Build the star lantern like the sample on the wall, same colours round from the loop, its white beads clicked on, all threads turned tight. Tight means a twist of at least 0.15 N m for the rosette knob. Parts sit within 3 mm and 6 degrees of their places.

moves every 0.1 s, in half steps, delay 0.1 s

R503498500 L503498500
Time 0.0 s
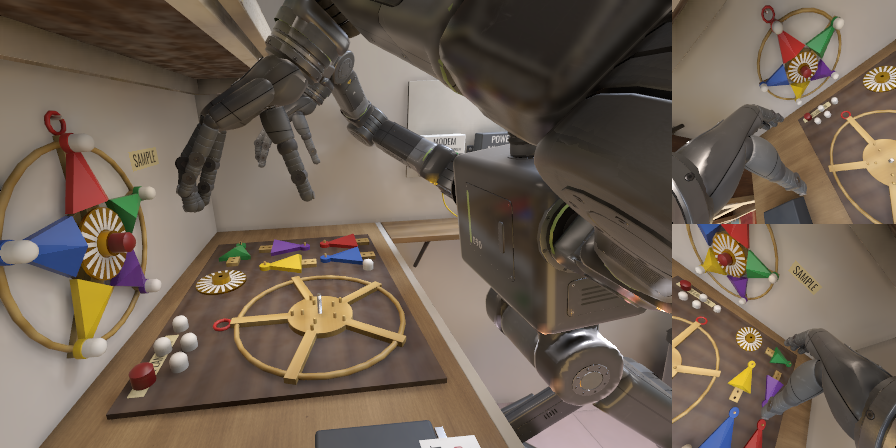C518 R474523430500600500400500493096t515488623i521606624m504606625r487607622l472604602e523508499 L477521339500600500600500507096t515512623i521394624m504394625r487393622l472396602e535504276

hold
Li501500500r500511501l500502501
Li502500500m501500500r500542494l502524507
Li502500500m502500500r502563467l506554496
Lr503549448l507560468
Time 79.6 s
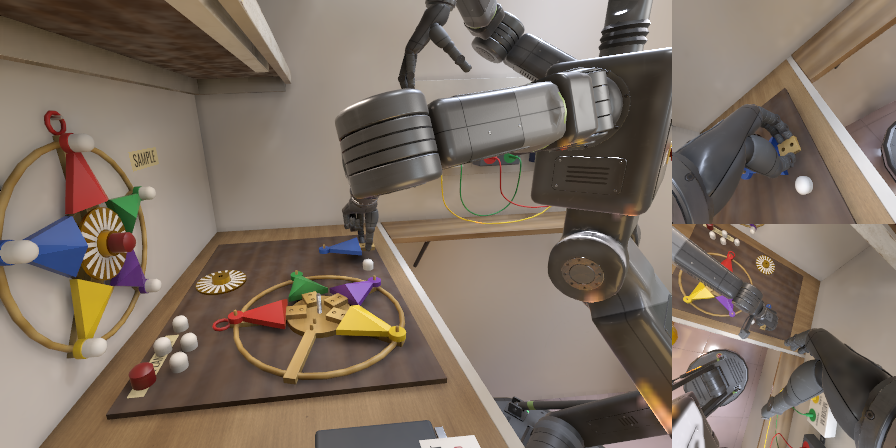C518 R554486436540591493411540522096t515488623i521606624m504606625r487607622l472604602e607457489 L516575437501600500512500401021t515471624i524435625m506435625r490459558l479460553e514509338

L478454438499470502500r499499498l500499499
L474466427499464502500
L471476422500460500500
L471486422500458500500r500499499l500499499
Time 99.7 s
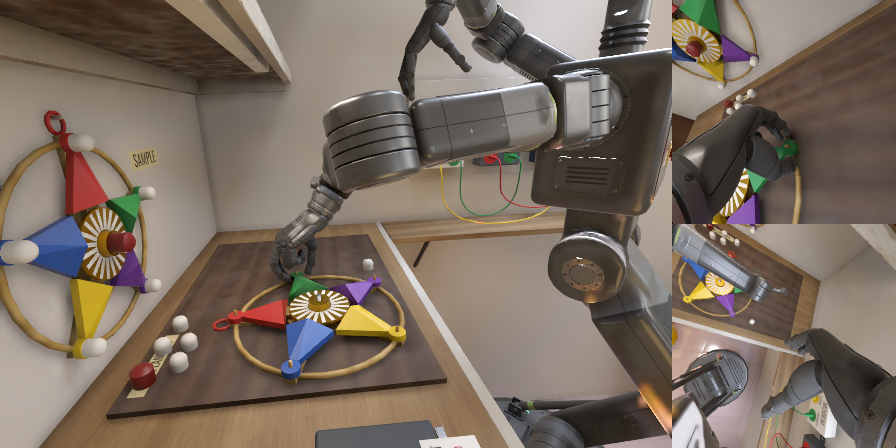C518 R554486436540591493411540523096t515488623i521606624m504606625r487607622l472604602e607457489 L476580409500600500592501540033t515477624i524429625m506429625r490460566l478461560e511509345

Lt500496500i500504500m500505500
Lt500496500i500504500m500505500
Lt500496500i500504500m500505500
Lt500501500i500504500m501500500
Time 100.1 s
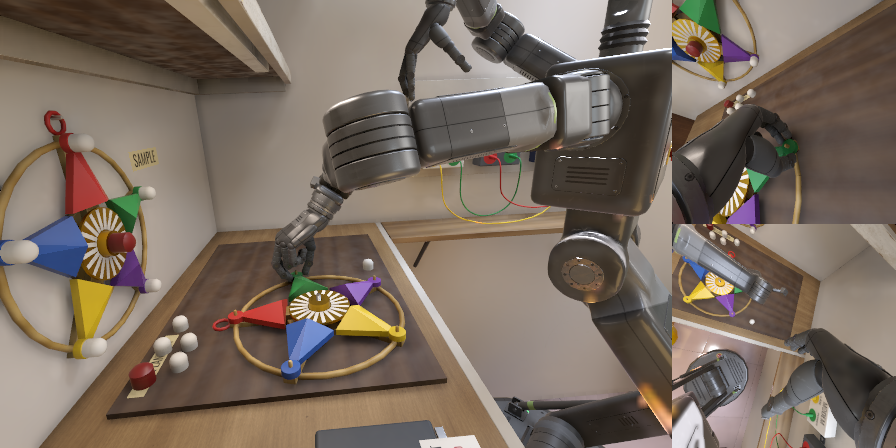C518 R554486436540591493411540523096t515488623i521606624m504606625r487607622l472604602e607457489 L476580409500600500592501540022t515472624i524434625m506435625r490460566l478461560e511509345

Lt500499500i500499500m500501500
Lt500494499i500501500m500503499r500500499l501500499
Lt501489497i499503499m500505498r500500497l501500497
Li499504499m500505498
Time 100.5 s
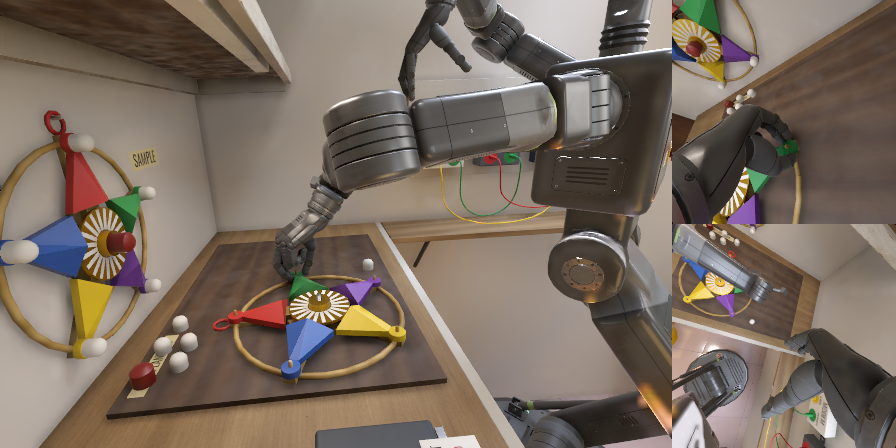C518 R554486436540591493411540523096t515488623i521606624m504606625r487607622l472604602e607457489 L476580409500600500592501540020t515471625i524435625m506436626r490460566l479461559e511509345

Lt500489497i499505499m500506498r500500497l501500497
Lr500500497l501499497
Li500505499r500500497
Lm499506498r500500497l500500498
Lt501489497i499505498r500500497l500500498
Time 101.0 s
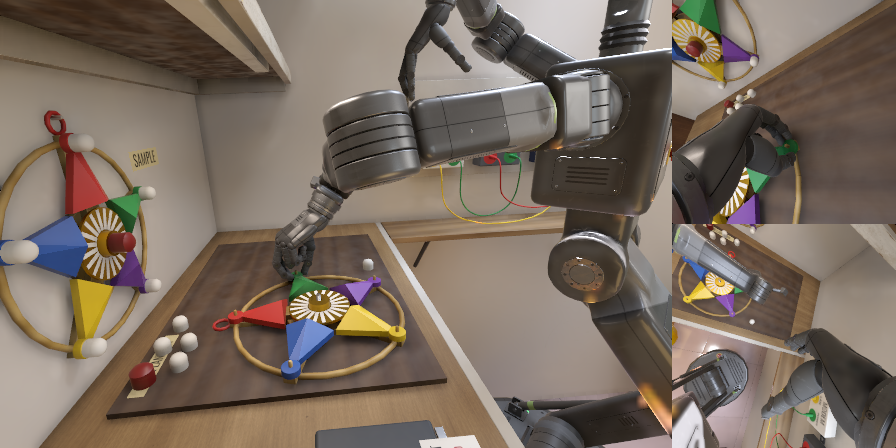C518 R554486436540591493411540523096t515488623i521606624m504606625r487607622l472604602e607457489 L476580409499600500592501540019t515470624i524436625m507437625r490460561l479460555e511509345

Ll500500498
Lr500499497l500499498
L500498500m500506498
L498498499
L497500497r500499499l500499499
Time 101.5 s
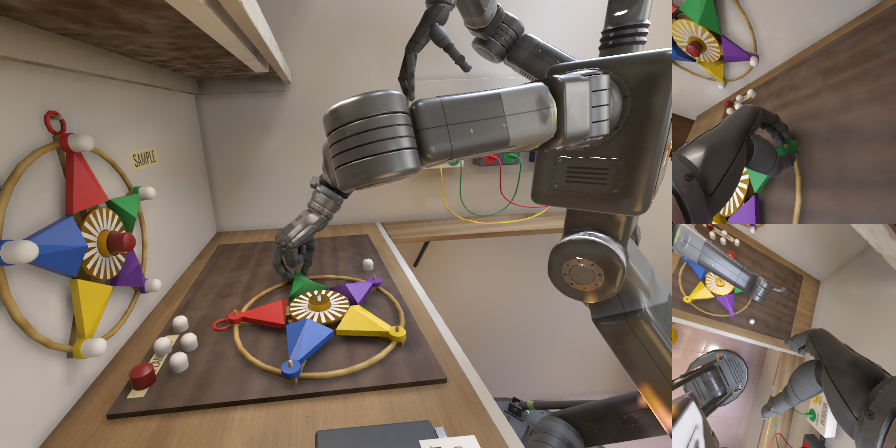C518 R554486436540591493411540523096t515488623i521606624m504606625r487607622l472604602e607457489 L476580409500600500592501540019t515470624i523436625m506437625r490459557l479460552e511509345

L497500497
hold
L498498499r499498499
hold
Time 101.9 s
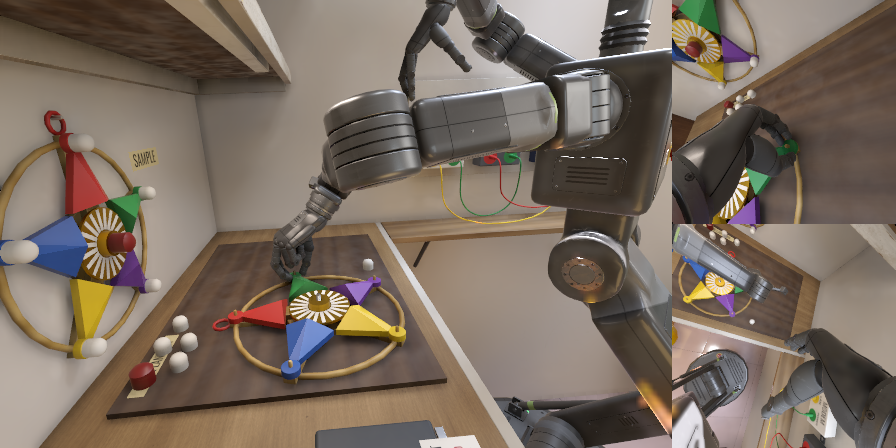C518 R554486436540591493411540523096t515488623i521606624m504606625r487607622l472604602e607457489 L475580409500600500592501540019t516470624i523436625m506437625r490458556l478459551e511509345

hold
hold
hold
L504500501
L506500502
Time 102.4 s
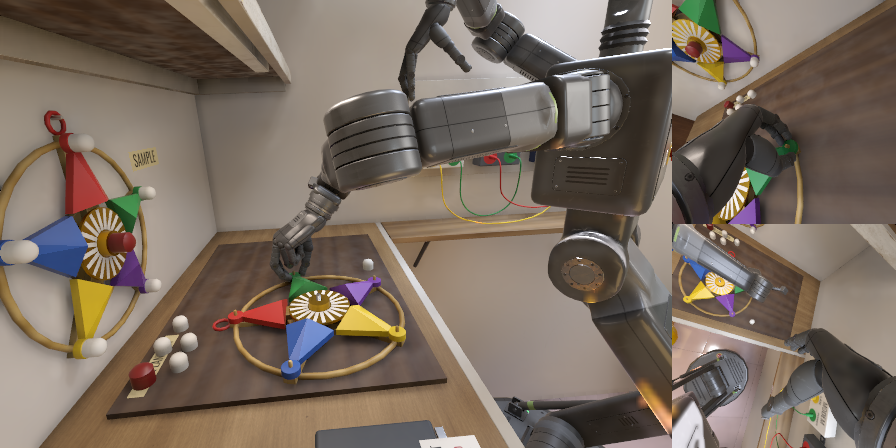C518 R554486435540591493411540523096t515488623i521606624m504606625r487607622l472604602e607457489 L475580409500600500592501540018t516470624i523436625m506437625r490457556l478459551e511509344

hold
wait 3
L506498502
hold
L506498502t499489497
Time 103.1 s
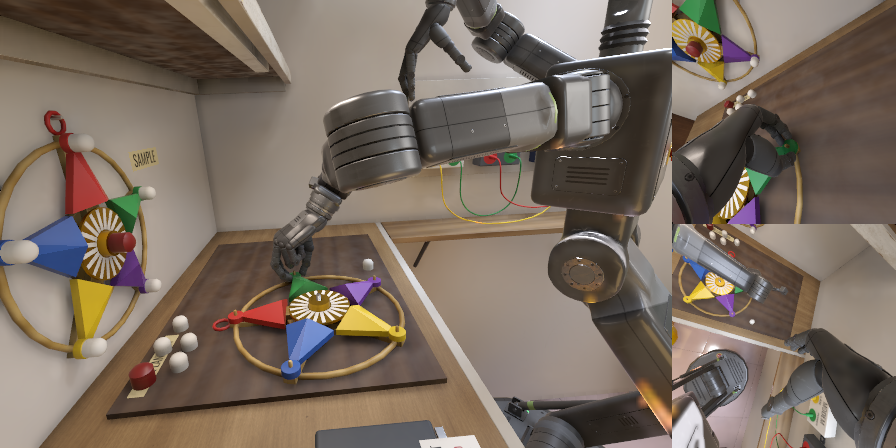C518 R554486436540591493411540523096t515488623i521606624m504606625r487607622l472604602e607457489 L475580409499600500592501540019t516470624i523436625m506437625r490457556l478459551e511509345

L506498502
hold
hold
hold
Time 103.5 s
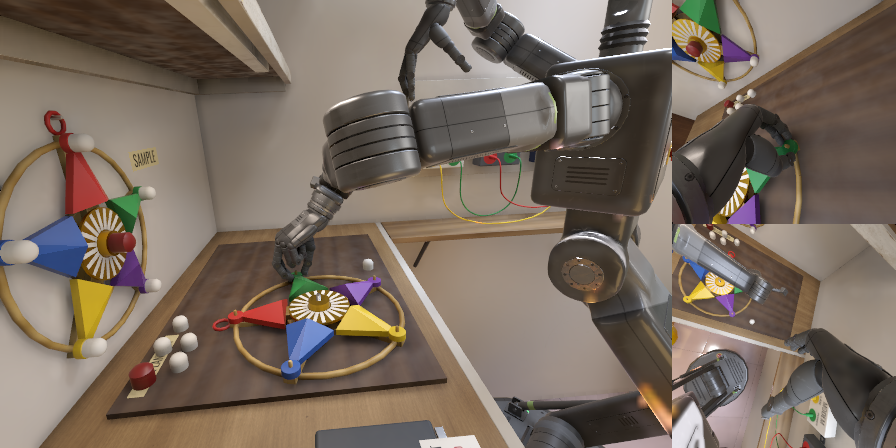C518 R554486436540591493411540523096t515488623i521606624m504606625r487607622l472604602e607457490 L476580409499600500592501540018t515470624i523436625m506437626r490457556l478459551e511509345

Lt500494499i500503500m500503499
Lt501500500i500501500m500501500
Lt500501500i500499500m500499500
Lt500501500i500498500m500498500
Lt500502500i500497500m500498500
Lt500503500i500497500m500497500
L502498501t500507500i500493500m500492500r500502504l500500502
Li500495500r500501503l500501503
Lr500502507l501502506
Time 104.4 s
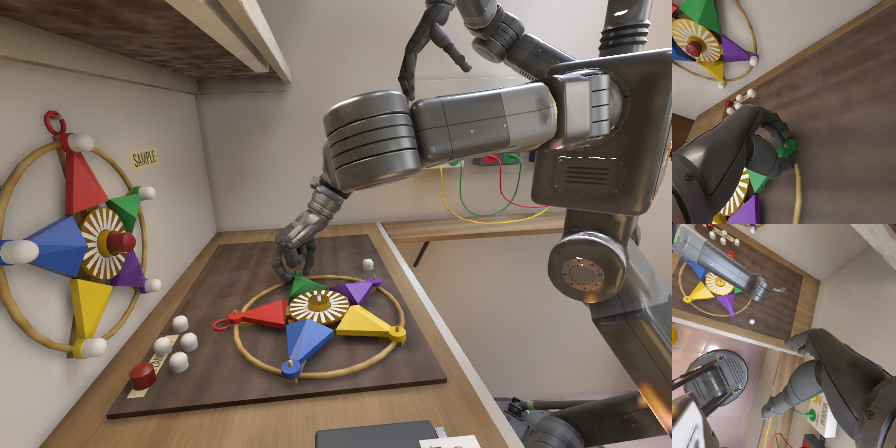C518 R554486436540591493411540523096t515488623i521606624m504606625r487607622l472604602e607457489 L476580409500600500592501540029t515475624i524430625m506432626r490457557l478459551e511509345

Lt500502500i500499500r500500504
Lr500500504l500500503
Lr500500502l500500502
L502494501r500500502
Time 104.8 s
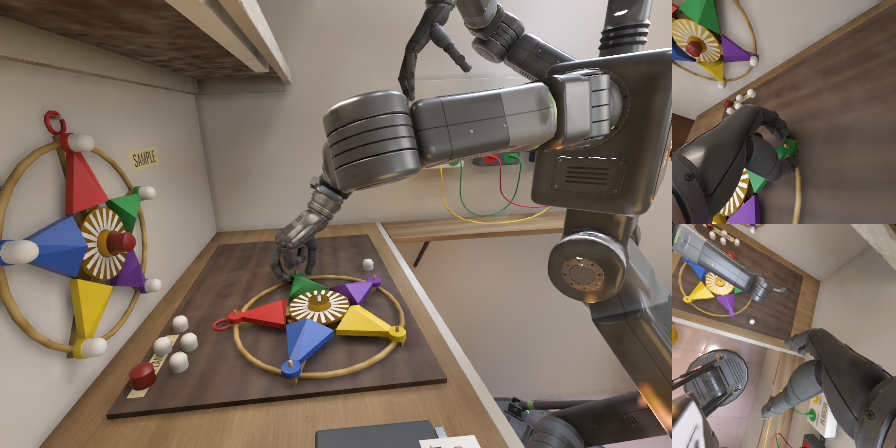C518 R554486436540591493411540522096t515488623i521606624m504606625r487607622l472604602e607457489 L476580409500600500592501540037t515479624i524427625m506427626r490459563l478460557e511509345

L500486500
L500474497r500501501l501500501
L498462493500498500500r500501501
L488454480500496500500
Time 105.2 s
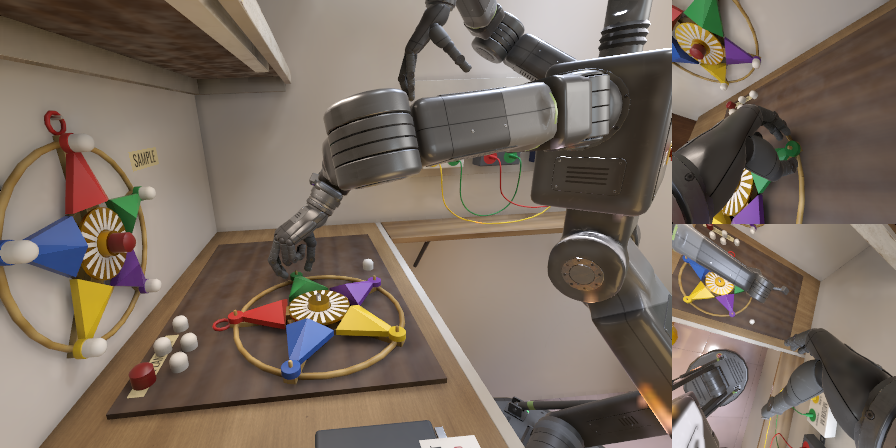C518 R554486436540591493411540522096t515488623i521606624m504606625r487607622l472604602e607457489 L476577409500600500592501540038t515480624i524427625m506427626r490459565l479461559e511508344

L475452461500494500500r500500501
L458462435500490500500
L443472412500486500500
L434484394500482500500
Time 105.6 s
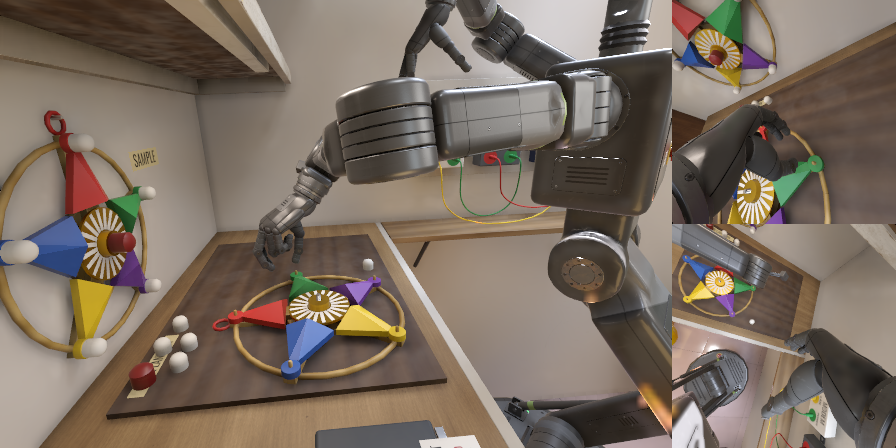C518 R554486436540591493411540522096t515488623i521606624m504606625r487607622l472604602e607457489 L469569400500600500589500545038t515480624i524427625m506427626r490460566l479461559e514506338

L429492388500482500500
L426496385500482500500
L426496385500482500500
L426496385499480502500
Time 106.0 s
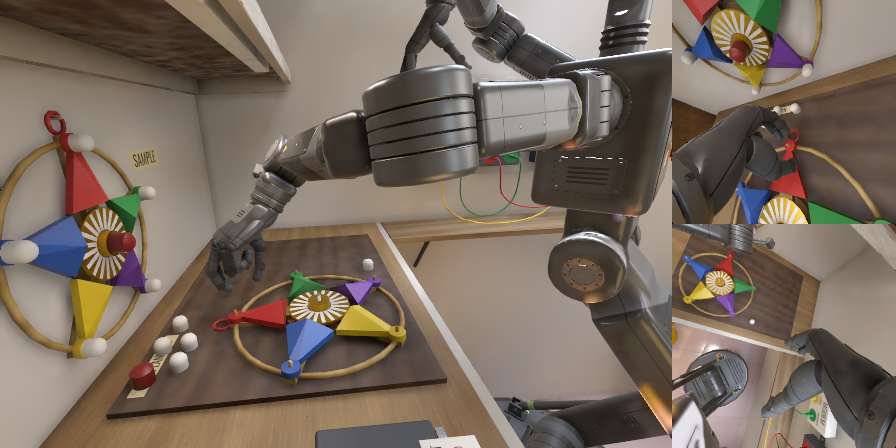C518 R554486435540591493411540523096t515488623i521606624m504606625r487607622l472604602e607457490 L454568377501600500583499556038t515480624i524427625m506427626r490459566l479461559e520505328

L426498385499480502500
L426500388499482502500
L433502396500484500500
L441506411499486502500
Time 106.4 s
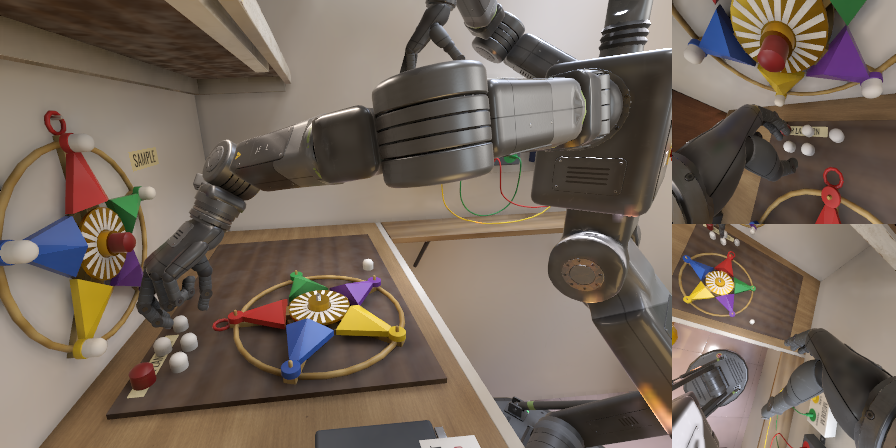C518 R554486435540591493411540523096t515488623i521606624m504606625r487607622l472604602e607457490 L439568354501600500575499566038t515480624i524427625m506427626r490459566l479461559e522504326

L455512432499488502500
L473514457499492502500
L486514479
L497508495
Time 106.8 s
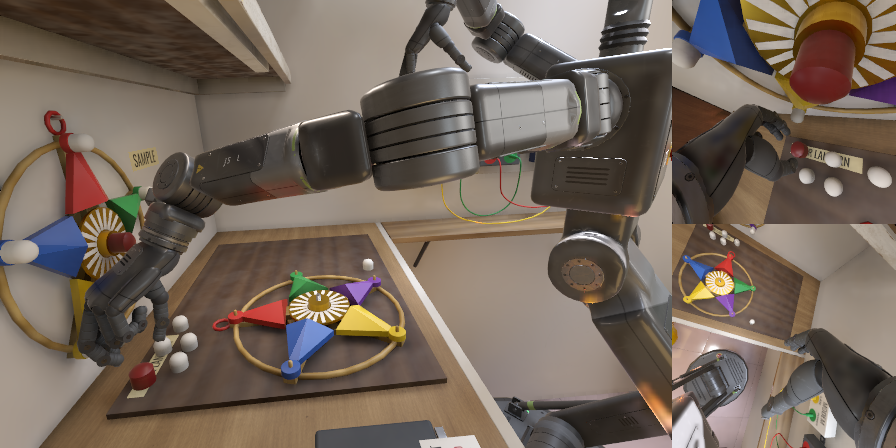C518 R554486435540591493411540523096t515488623i521606624m504606625r487607622l472604602e607457490 L431571341501600500570499571038t515480624i524427625m506427626r490459566l479461559e520505328

L502504501
hold
hold
hold
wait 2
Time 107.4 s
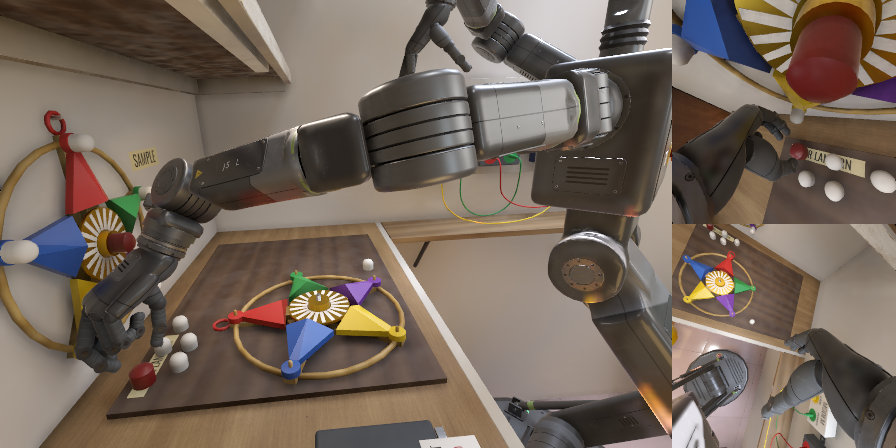C518 R554486435540591493411540523096t515488623i521606624m504606625r487607622l472604602e607457490 L430572341501600500570500571038t515480624i524427625m506427626r490459566l479461559e520506329

L502496504
hold
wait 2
L503504500
L503510500502500501500
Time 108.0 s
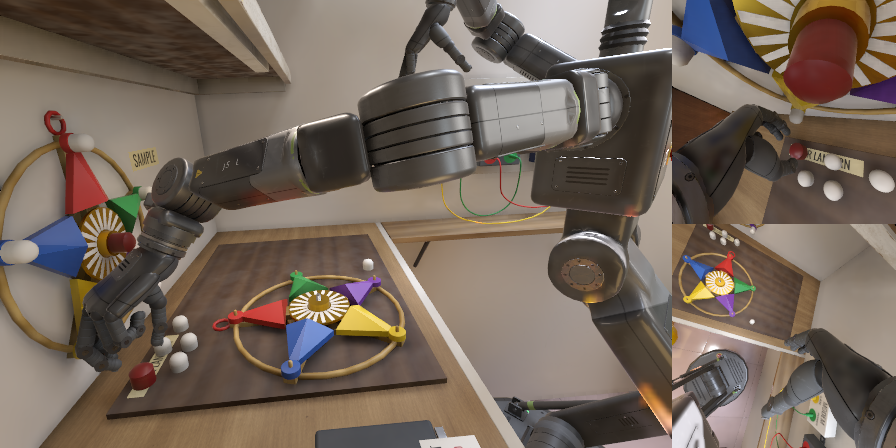C518 R554486435540591493411540523096t515488623i521606624m504606625r487607622l472604602e607457490 L430572341501600500570500571038t515480624i524427625m506427626r490459566l479461559e520506329

L503520500
L502526501
L502528501
L502526501
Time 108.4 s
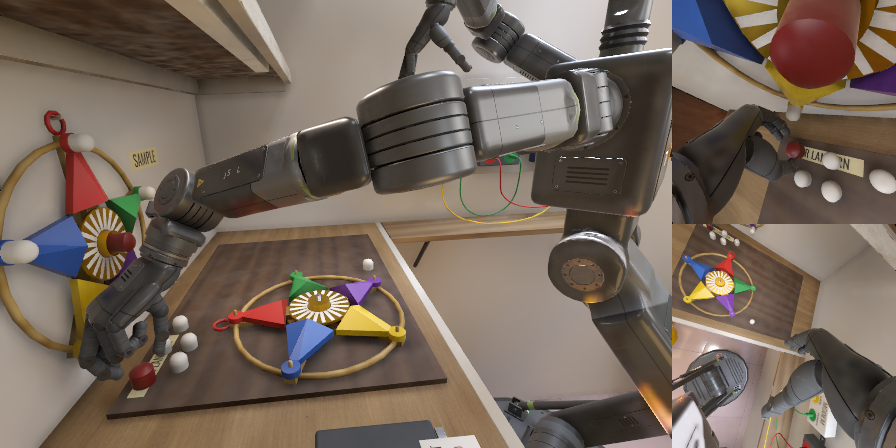C518 R554486435540591493411540523096t515488623i521606624m504606625r487607622l472604602e607457490 L430576341500600500570500571038t515480624i524427625m506427626r490459566l479461559e519506330

L503518503
L503510503
hold
hold
